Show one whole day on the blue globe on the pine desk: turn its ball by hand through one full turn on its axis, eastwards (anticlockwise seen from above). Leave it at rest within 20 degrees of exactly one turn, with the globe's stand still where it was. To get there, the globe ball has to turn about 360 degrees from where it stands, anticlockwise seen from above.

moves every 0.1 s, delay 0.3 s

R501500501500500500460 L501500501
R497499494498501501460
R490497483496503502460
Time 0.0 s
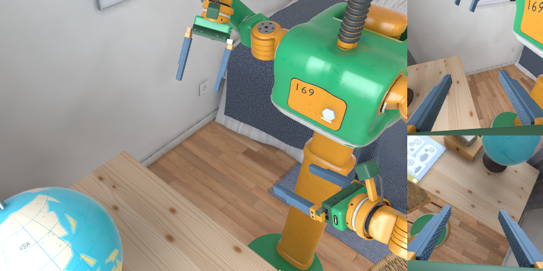C544 R498630425475585453405488530080e508606496 L544640365449538578583498555080e617637340

R485496475495504502460 L501500500
R483496471494505502461
R483496470494505502500
R482495468493505502500e475513460
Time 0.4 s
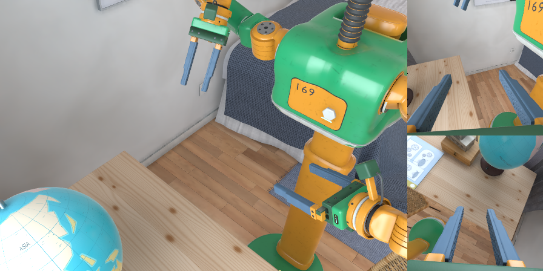C544 R494629419472583451407488533017e501607490 L544640366449538578583498555080e617637340

R478494462493506503500e486502470 Le500498500
R474493457492506504500e487501468
R471492453491507505500e488506464
R470493452491507505500e491508464
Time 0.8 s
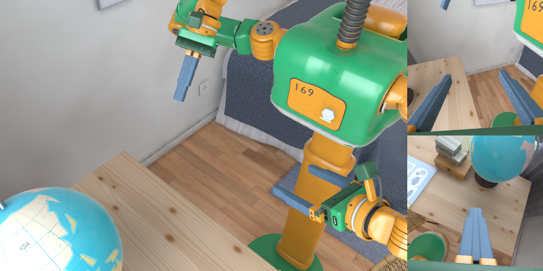C544 R485627405467578447409489541000e488614471 L544640365449538578583498555080e617637340

R469494452491507505500e495505465
R469494453490507505500
R470494454490507506500
R470495455490507506500
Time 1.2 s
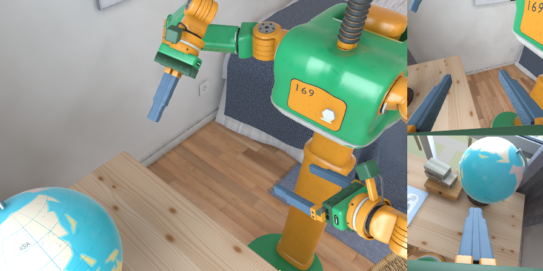C544 R472625384458570442414490550000e484616455 L544640365449538578583498555080e617637340

R469496455490507505500
R468497454490506505500
R468498454490506505500
R468500456491507506500
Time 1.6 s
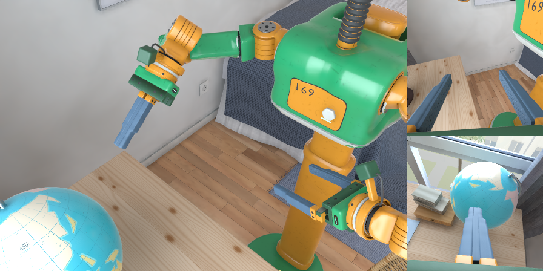C544 R459623365449561439420493560000e485618442 L544640365449538578583498555080e617637340

R467503457491507506500
R469506461490506505500
R475510471491506505500
R482510483493505504500e511499483
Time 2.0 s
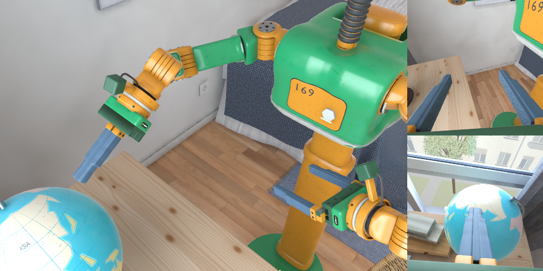C544 R445624345440551438426496568000e489618427 L544640365449538578583498555080e617637340

R491505493
R497500500
R500499503499500501500
hold
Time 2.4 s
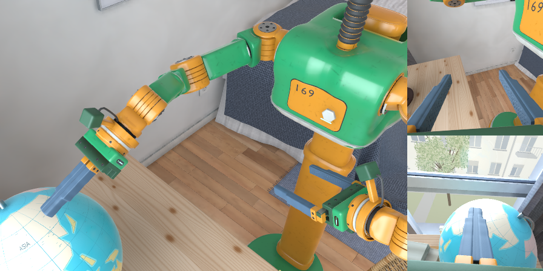C544 R437628335434543438431500572000e494617419 L544640365449538578583498555080e617637340

hold
hold
hold
hold
R502499503
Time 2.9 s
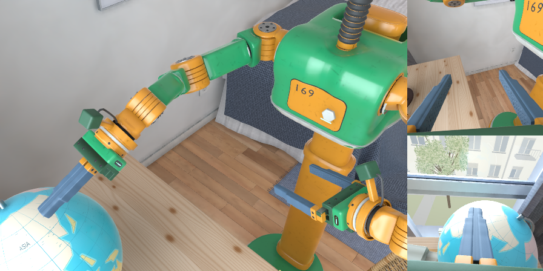C544 R436628335434542437431500572000e494617419 L544640365449537578583498555080e617637340

hold
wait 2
R500517504
R499532505
R498531505
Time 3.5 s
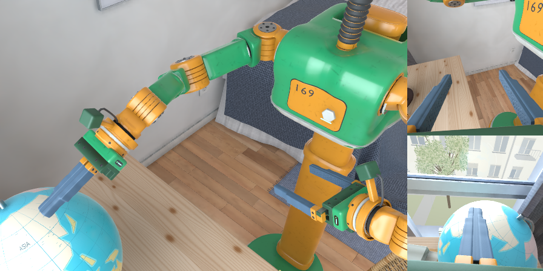C544 R437628336434542437431500572000e494617419 L544640365449537578583498555080e617637340

R497520505
R500510508
R504504513
R505505523500500500500
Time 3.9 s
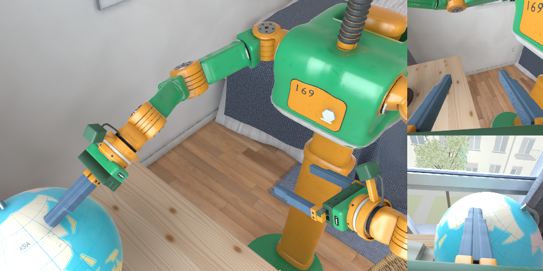C544 R435638337434542437431500572000e493623422 L544640365449538578583498555080e617637340

R503508532
R497512540
R491516545
R483519545
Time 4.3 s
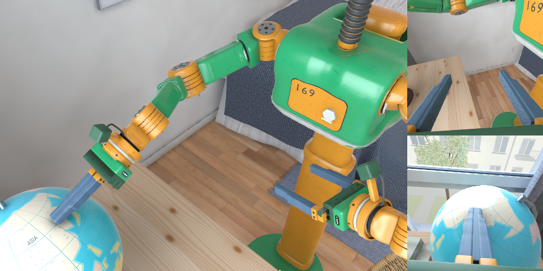C544 R437640343434541437431500572000e489628432 L544640365449537578583498555080e617637340

R476521541
R469523535
R464523528
R463522518
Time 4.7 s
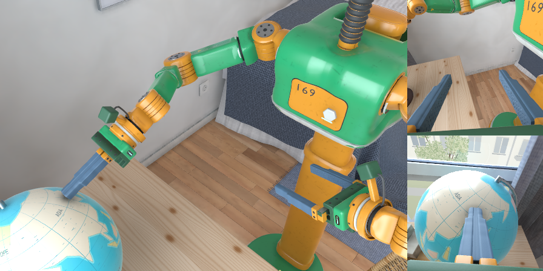C544 R434646361434540436430500572000e486631449 L544640366449537578583498555080e617637340

R467518510
R476512504
R484506500
R492499505
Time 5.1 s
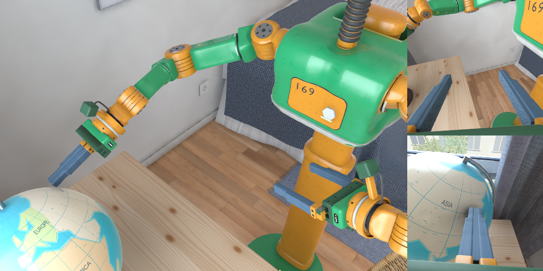C544 R419655372434541437431500572000e486631451 L544640366449538578583498555080e617637340

R497494510
R499494510
hold
hold
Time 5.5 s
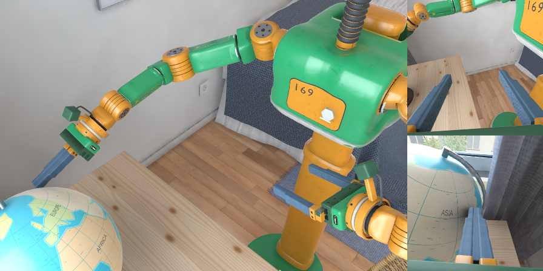C544 R412657374434541437431500572000e486630450 L544640365449538578583498555080e617637340

hold
R507486496 L501500500
R514473490
R519466483e497488494
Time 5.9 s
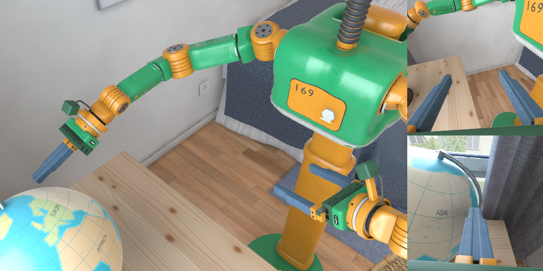C544 R412656376434541437431500572000e486629451 L544640365449538578583498555080e617637340

R522466476
R524469470
R525474465
R524481462
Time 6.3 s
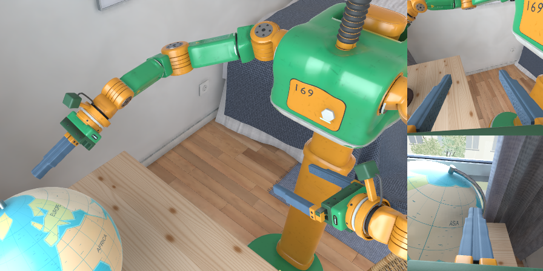C544 R417645370434541437431500573000e485625450 L544640365450538578583498555080e617637340

R524487460
R525493459 L501500501
R525498460
R520503466
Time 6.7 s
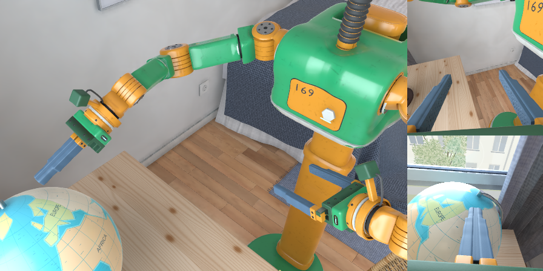C544 R427636355434542438431500573000e486623437 L544640365450538578583498555080e617637340

R514507475
R505512487
R499514498
R499510508
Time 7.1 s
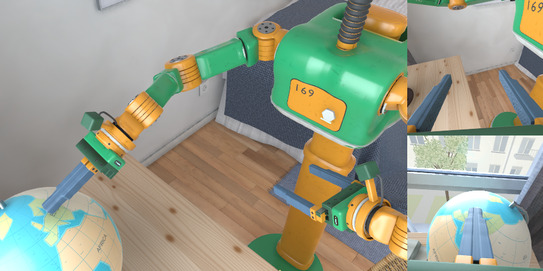C544 R435635339434542438431500573000e492622423 L544640365449538578583498555080e617637340

R503505515
R504506525
R503508533
R497512540
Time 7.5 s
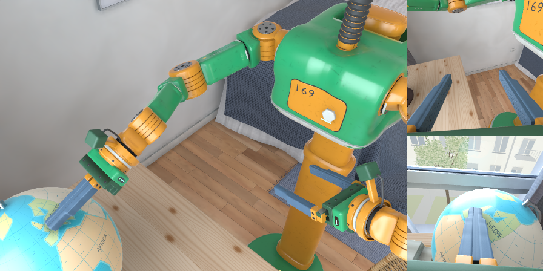C544 R436639338434541437431500572000e491624425 L544640365449537578583498555080e617637340

R491515544e491505542
R484519545
R477522542
R469524536
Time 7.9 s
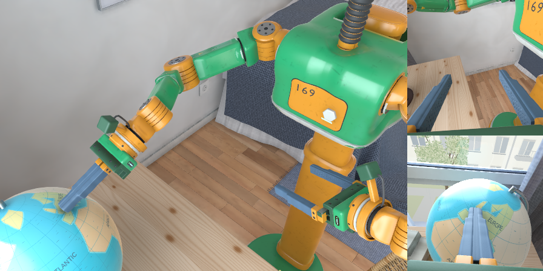C544 R437643352434540437431500572000e486628442 L544640365449537578583498555080e617637340

R463524529
R463522519
R467518510
R475512503
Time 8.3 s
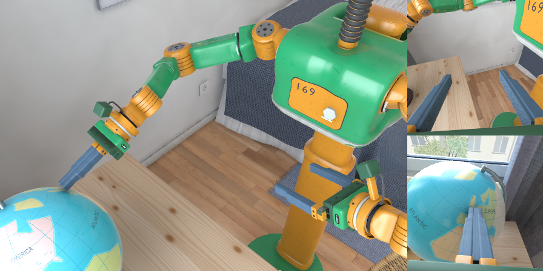C544 R427651369434541437431500572000e486629453 L544640366449538578583498555080e617637340

R484507501
R492500505
R496494511
R498493510
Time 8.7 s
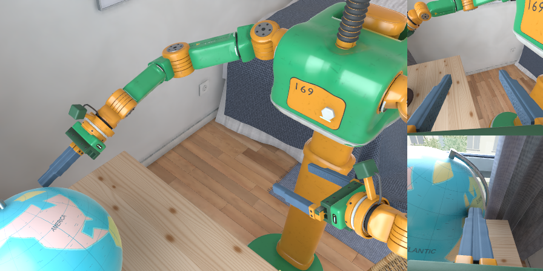C544 R414657373434541437431500572000e486629450 L543640365449538578583498555080e617637340

hold
R502499502
hold
hold
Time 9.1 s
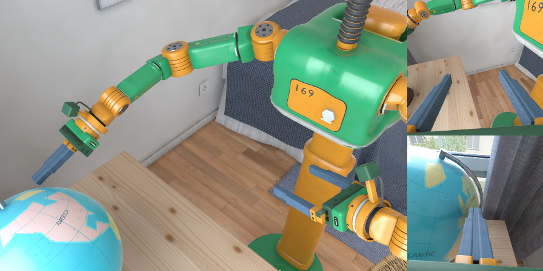C544 R412656375434541437431500572000e485627452 L544640365449538578583498555080e617637340

hold
hold
hold
hold
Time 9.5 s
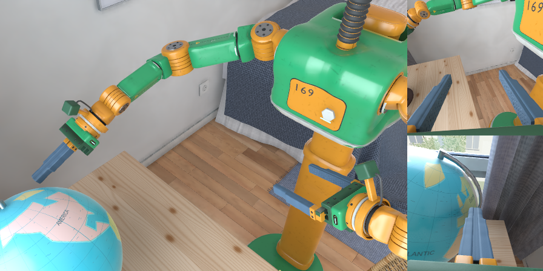C544 R412656376434541437431500573000e486628452 L544640365450538578583498555080e617637340

hold
R508486496
R514473490
R520466483
R522465476
R524469469e499489479
R524475465e500489473
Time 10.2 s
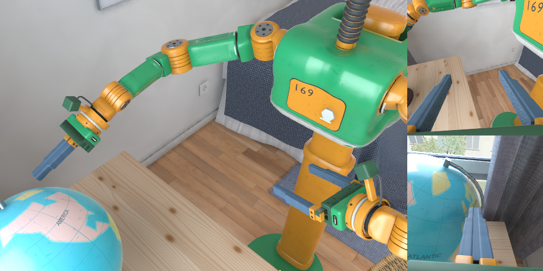C544 R415649373434541437431500573000e485625452 L544640365450538578583498555080e617637340

R524481462
R524487460
R525492458
R525498460
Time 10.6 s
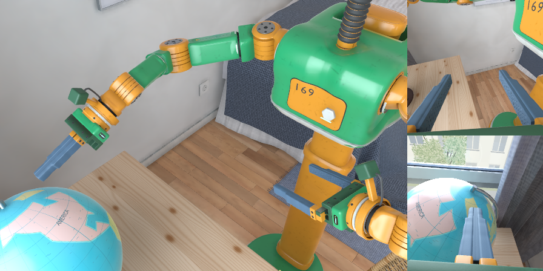C544 R425637360434542438431500573000e485621441 L544640365449538578583498555080e617637340

R520503466
R513508474
R505512487
R499514499
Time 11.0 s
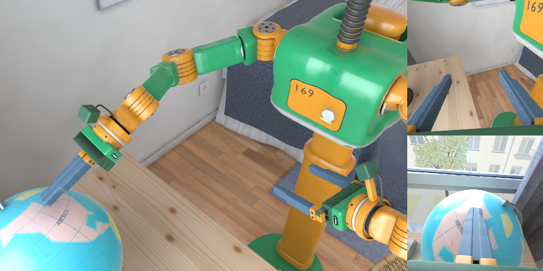C544 R434635342434542438431500573000e490620426 L544640365449538578583498555080e617637340

R499511508
R503506515
R505505525
R503508533
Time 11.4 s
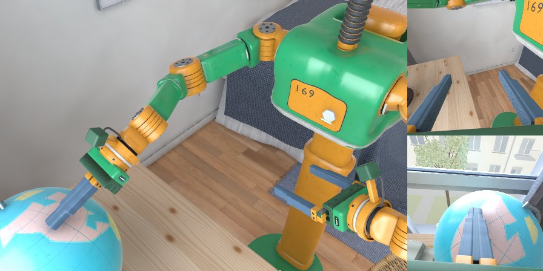C544 R436639337434541437431500573000e492622423 L544640365449537578583498555080e617637340

R498512540
R492516545
R483519546
R476522542
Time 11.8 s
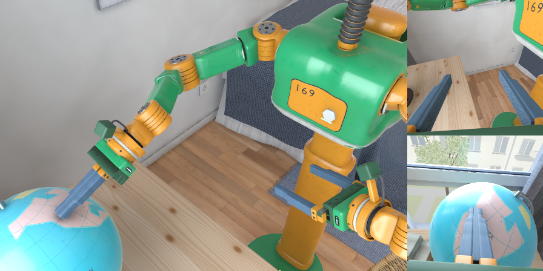C544 R438641347434541437431500572000e487626437 L544640365449537578583498555080e617637340

R469524535
R463524528e500498512
R462522518
R465519510
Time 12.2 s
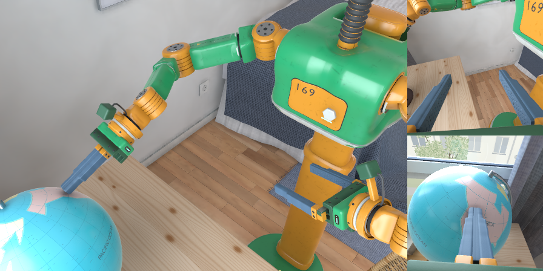C544 R431648365434540436431500572000e486628453 L544640366449537578583498555080e617637340

R474513503
R484507500
R492499503
R496494510
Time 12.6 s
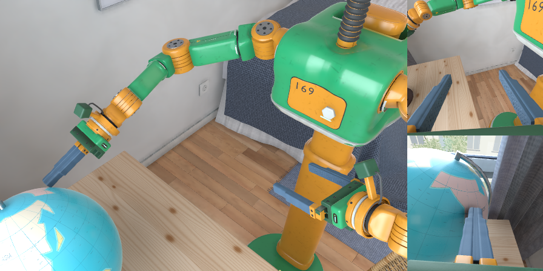C544 R415657373434541437431501572000e485627450 L543640366449538578583498555080e617637340

R498493510
hold
R501499503
hold
